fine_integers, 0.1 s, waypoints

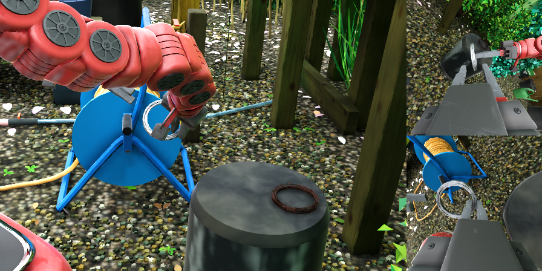R 505 -221 407, 48 46 -75, 13 -88 -46, 11. L 485 -97 462, 22 -87 -43, -52 -48 71, 38. Camera -226 -768 857, 75 49 -45, 57 -82 6
50524,-22100,40729,-25524,-25,-7074,1103,48521,-9717,46203,20229,-4291,5746,3827

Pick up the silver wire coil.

50737,-20865,40968,-24983,-88,-7526,1,48552,-9700,46211,20227,-4282,5731,3827
